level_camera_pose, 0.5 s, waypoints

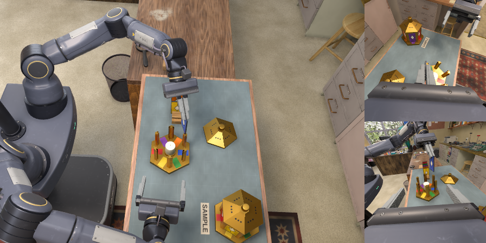R -8 885 326, 10 27 96, 100 0 -10, 110. L 57 862 556, 21 68 -70, -96 0 -28, 3. Base. Camera 1100, 5 85 53, 100 -6 0
R498721332510527596600500490110 L514716389521568430404500472003 B500500500

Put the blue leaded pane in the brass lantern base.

L516718379499568427400500502000
